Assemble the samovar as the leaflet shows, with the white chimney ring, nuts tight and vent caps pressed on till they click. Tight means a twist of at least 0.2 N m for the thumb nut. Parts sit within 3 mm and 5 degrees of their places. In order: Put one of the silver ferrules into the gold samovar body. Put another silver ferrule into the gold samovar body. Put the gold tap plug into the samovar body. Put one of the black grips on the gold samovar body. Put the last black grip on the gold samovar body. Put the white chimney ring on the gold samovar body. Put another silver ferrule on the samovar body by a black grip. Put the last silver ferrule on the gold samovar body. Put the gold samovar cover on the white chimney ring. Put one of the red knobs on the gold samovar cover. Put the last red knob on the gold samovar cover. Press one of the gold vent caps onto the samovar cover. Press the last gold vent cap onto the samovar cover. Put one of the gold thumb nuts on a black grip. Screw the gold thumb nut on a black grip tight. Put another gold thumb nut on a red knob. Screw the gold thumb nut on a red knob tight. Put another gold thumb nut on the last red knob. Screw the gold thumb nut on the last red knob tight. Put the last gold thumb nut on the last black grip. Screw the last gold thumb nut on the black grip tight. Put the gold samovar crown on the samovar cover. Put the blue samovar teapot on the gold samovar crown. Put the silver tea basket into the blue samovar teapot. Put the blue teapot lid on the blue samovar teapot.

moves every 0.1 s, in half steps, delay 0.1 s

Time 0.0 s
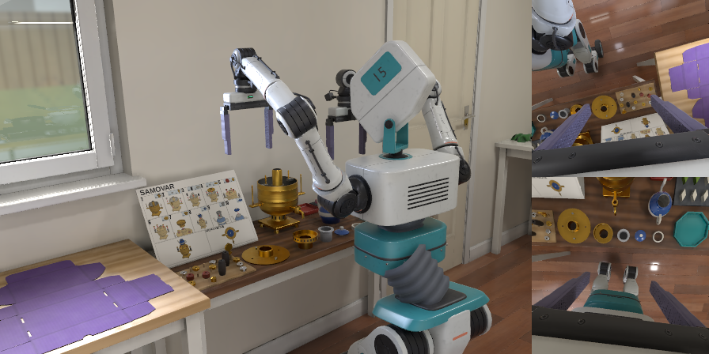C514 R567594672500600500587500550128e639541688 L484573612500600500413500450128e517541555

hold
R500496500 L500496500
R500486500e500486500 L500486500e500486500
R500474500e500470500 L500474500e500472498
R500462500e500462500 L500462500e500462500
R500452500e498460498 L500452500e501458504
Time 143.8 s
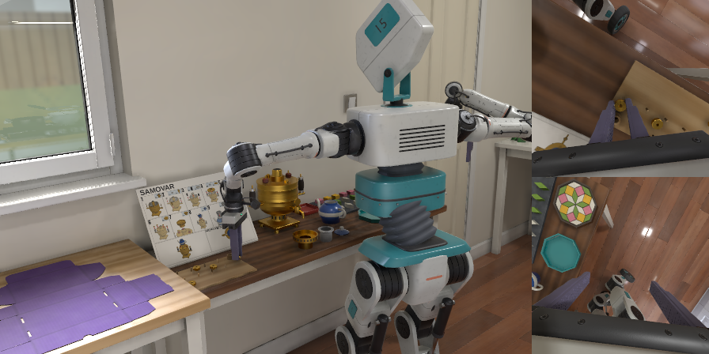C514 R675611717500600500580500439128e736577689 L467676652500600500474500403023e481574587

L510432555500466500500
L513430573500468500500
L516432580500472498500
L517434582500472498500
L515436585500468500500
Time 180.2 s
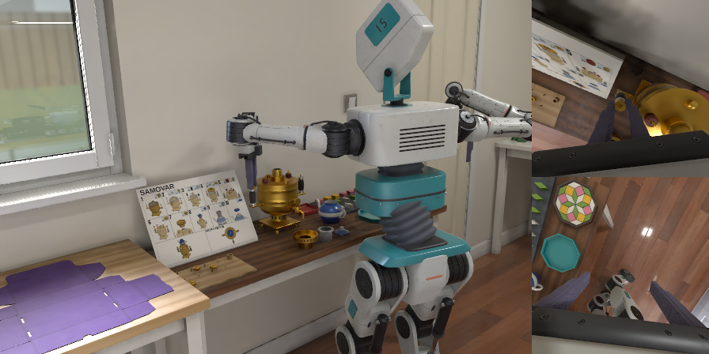C514 R675611717500600500580500439128e736577689 L480633722500600500536500593025e475563648

hold
hold
hold
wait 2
L500498500500498500500
L499482496500488500500
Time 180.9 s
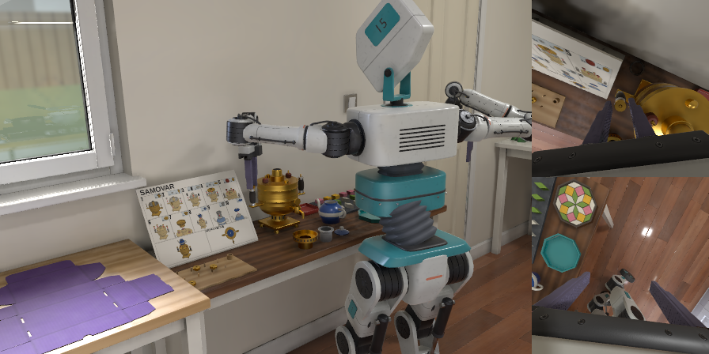C514 R675611717500600500580500439128e736577689 L480633722500600500536500593036e475563648

L497468490500478500500
L491468479500470500500
L487476466500466500500e492486463
L480484446500464500500
L474490435500462500500
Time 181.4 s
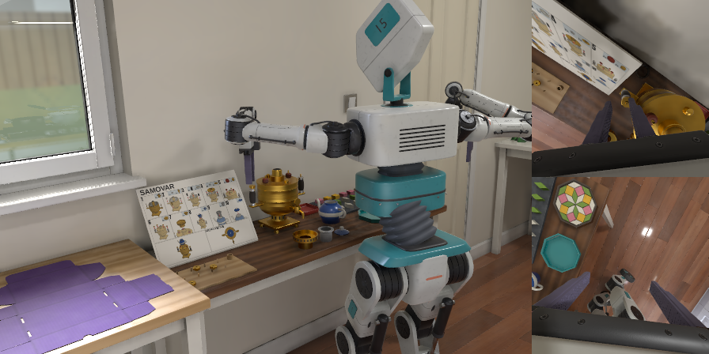C514 R675611717500600500580500439128e736577689 L478626716500600500512500599036e473561639

L474498437500462500500
L477504445500462500500
L480508448498464498500
L480510450498464498500
L480514448498462500500
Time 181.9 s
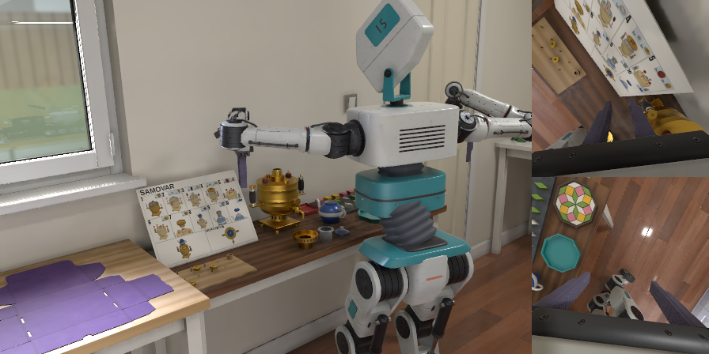C514 R675611717500600500580500439128e736577689 L471626700500600500475500597036e472564624

L477516445500462500500
L477520441500464500500
L477524439500464500500
L474528437498462500500
L474530433498462500500
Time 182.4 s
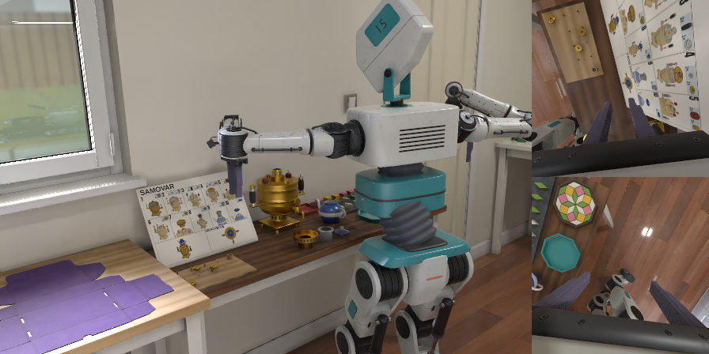C514 R675611717500600500580500439128e736577689 L466631686500600501445499584036e473567611

L473534431500464500500
L471536430500464500500
L473536429500464500500
L473536431500464500500
L473540431500462498500
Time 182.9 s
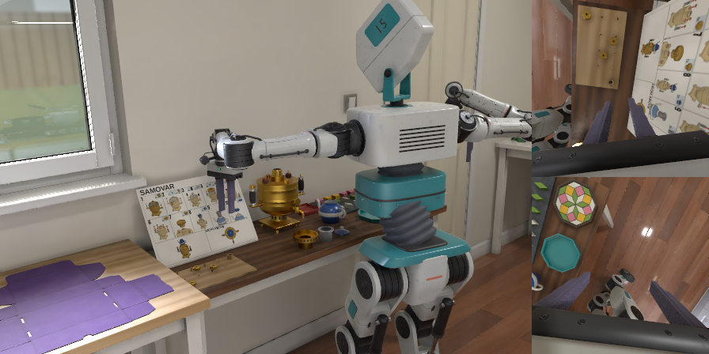C514 R675611717500600500580500439128e736577689 L458640667500600501419499559036e478571594

L471542430500462500500e526512456
L471542430498464500500e526516458
L474542433500464500500
L475542441500462500500
L480542450498462500500
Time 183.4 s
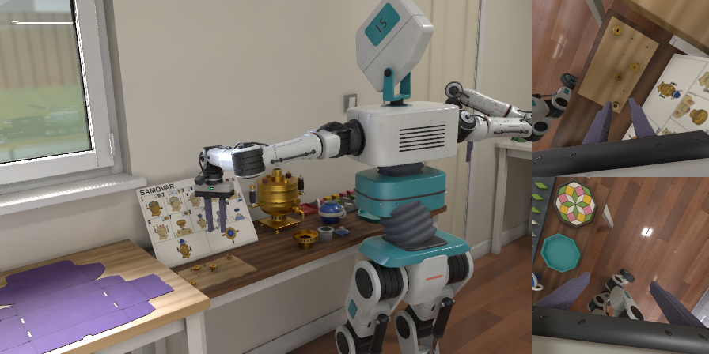C514 R675611717500600500580500439128e736577689 L450653646500600501403500523036e486575580

L485538466500464502500
L490534475500464502500
L494532487500472500500
L497532494500480500500
L500520498
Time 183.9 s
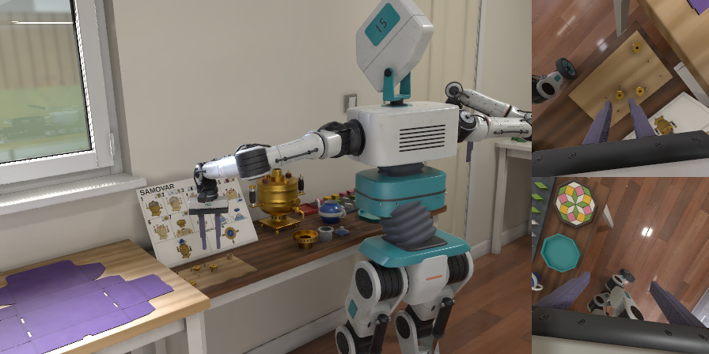C514 R675611717500600500580500439128e736577689 L447663638500600500400500492036e487574578

L500506500500498500500
hold
hold
L500510500500484500500
L500518500500468500500e498504502
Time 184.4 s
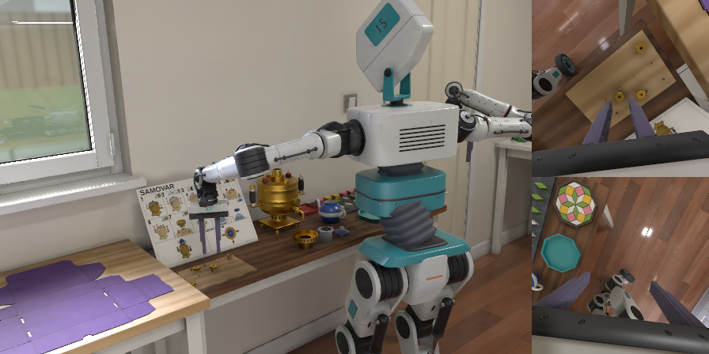C514 R675611717500600500580500439128e736577689 L447665638500600500401500487036e486574579

L500522500500462500500e497506505
L500520502500462500500e495502507
L502520502500462500500e495504509
L502522500500462500500
L500522500500464500500
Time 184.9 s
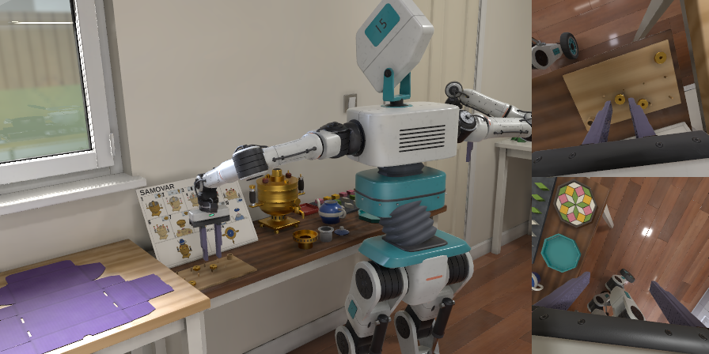C514 R675611717500600500580500439128e736577689 L447671638500600500412500452036e485575580

L500524500500466500500
L500530502500476500500
L500534500500488500500
L498522500
L500506500
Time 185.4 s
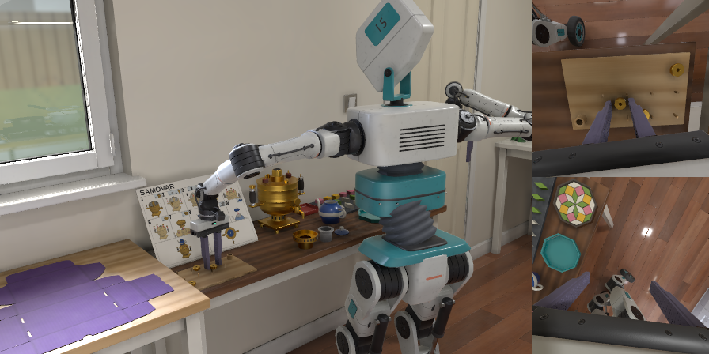C514 R675611717500600500580500439128e736577689 L447679638500600500425500434036e483575584

hold
hold
L500500500500500500464
hold
hold
hold
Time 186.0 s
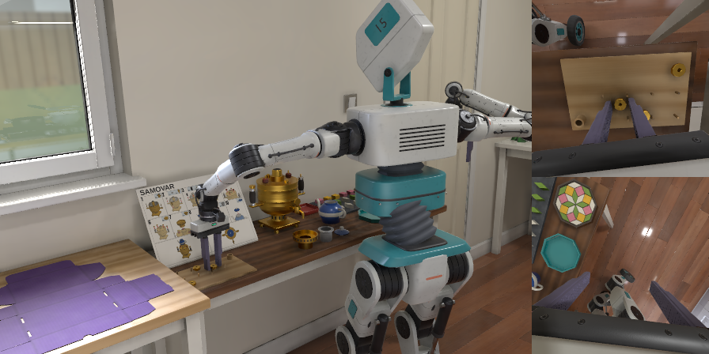C514 R675611717500600500580500439128e736577689 L447679638500600500425500434032e483574584

hold
hold
L500496500500498500500
L503480504500490500500
L506460513500480500500
L515446532500472500500
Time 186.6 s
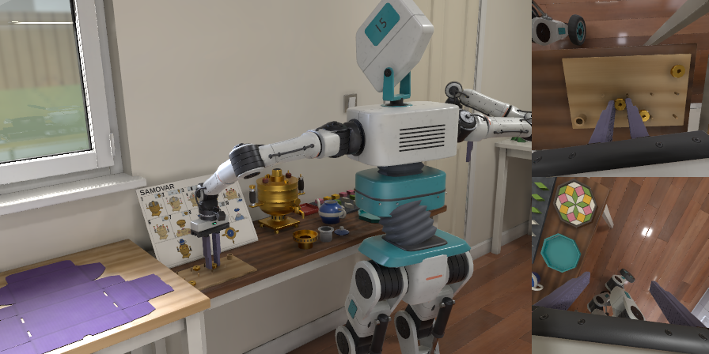C514 R675611717500600500580500439128e736577689 L447676639500600500429500430023e484574583

L526440551500466500500
L532440566500468500500
L538442575500470498500
L541446581500470498500
L541448581500468500500
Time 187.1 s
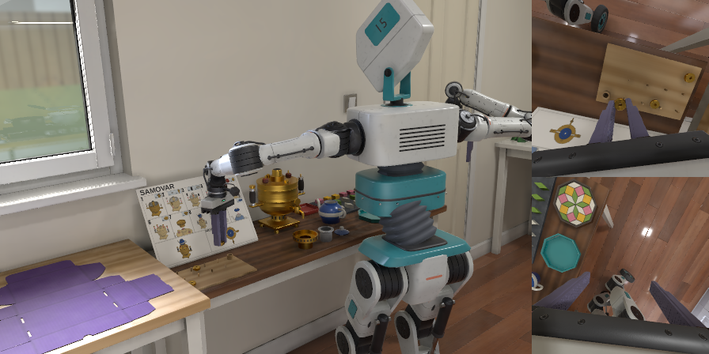C514 R675611717500600500580500439128e736577689 L454661653500600500450500413023e482573586

L541448581500466500500
L541448581502466498500
L541448583502464498500
L541448583500464500500
L541448581500464500500
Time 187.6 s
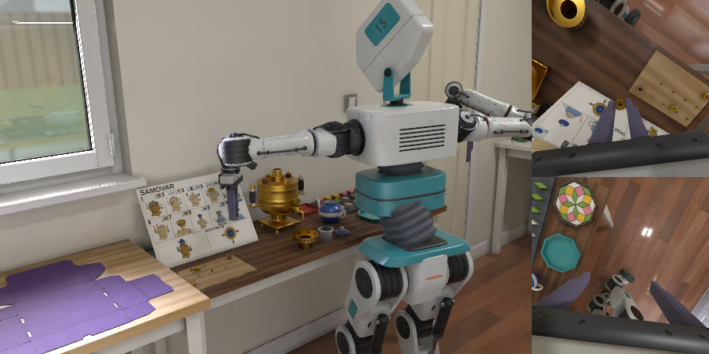C514 R675611717500600500580500439128e736577689 L467645678500600500484500401023e474569606

L541448581500464500500
L541446581502464500500
L541446581502464500500
L541448581500464500500e503468585
L541448581500464500500e509464584
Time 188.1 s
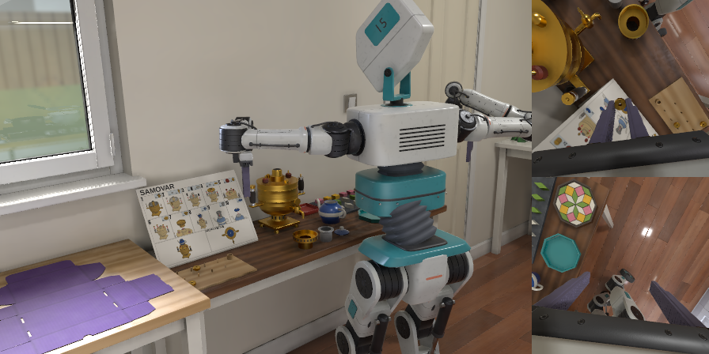C514 R675611717500600500580500439128e736577689 L478630701500600500519500402023e472562629

L539448581502466500500e514468581
L539450581502470500500e520470580
L541454583502470500500e526468581
L540462579502468500500
L532478564502466500500
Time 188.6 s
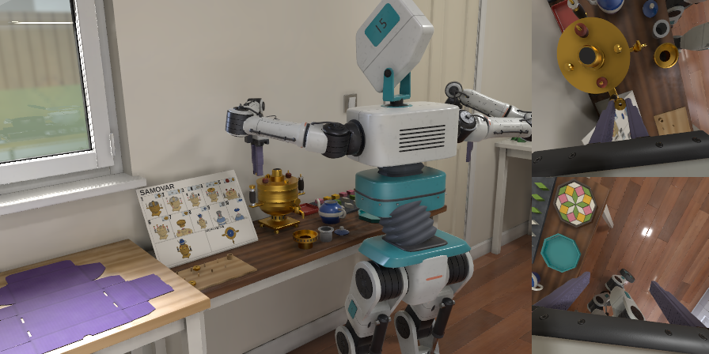C514 R675611717500600500580500439128e736577689 L488618721500600500546500411023e477554648

L521498545500466500500
L512516525500474500500
L503526508502486500500
L500520500502494500500
hold
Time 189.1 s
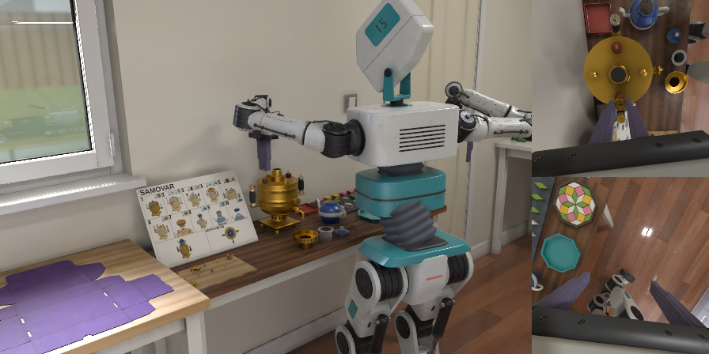C514 R675611717500600500580500439128e736577689 L494618732500600500567500426023e481554658

L500500500
hold
L500500500
L500506500
L500514500
L498520500
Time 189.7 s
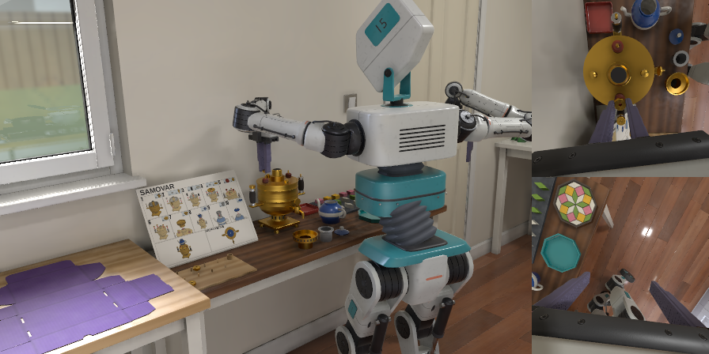C514 R675611717500600500580500439128e736577689 L494621732500600500568500427023e481555658

L500522500
L500518500
L500512500
hold
hold
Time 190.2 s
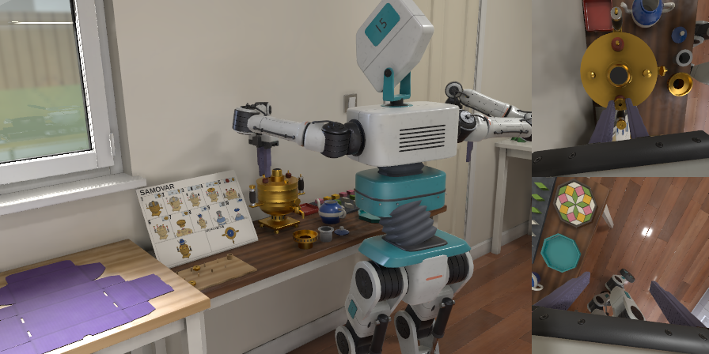C514 R675611717500600500580500439128e736577689 L494624732500600500568500427023e481556658

L500504500500544500500
L498504502500590500500e503498504
L498504502500606500500
L500504502500608502500
L500504502500608500500
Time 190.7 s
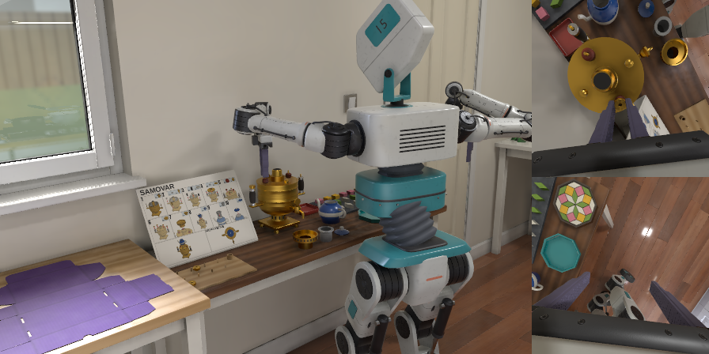C514 R675611717500600500580501439128e736577689 L493624733500600500511500401023e481556658

L500504502500606500500e501504504
L500502502500606500500
L502502502500608500500
L502502502500608500500e500504502
L502502502500606500500
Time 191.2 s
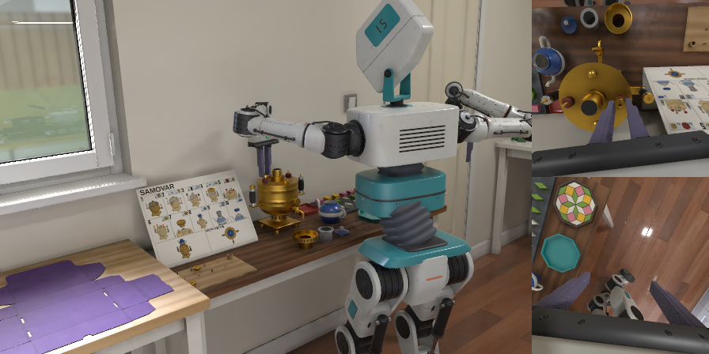C514 R675611717500600500580500439128e736577689 L494624733500600500421500439023e481558659

L502502502500606500500
L502502502500606500500e500502502
L502502500500606500500
L502502500500606500500
L502502500500606500500e500502500
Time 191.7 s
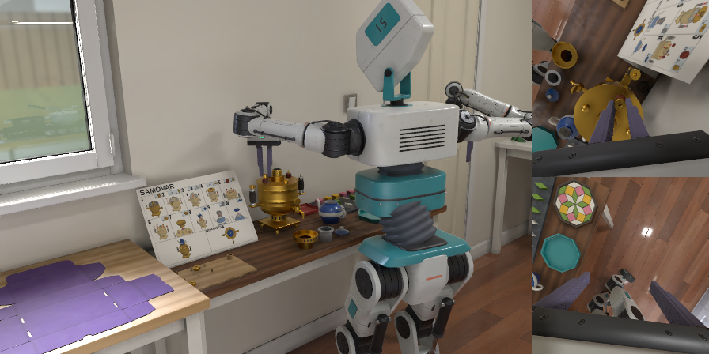C514 R675611717500600500580500439128e736577689 L494624733500600500411500545023e481560659

L502502500500606500500
L502502498500606500500
L502502498500606500500
L502502498500606500500e500498500
L500502498500606500500
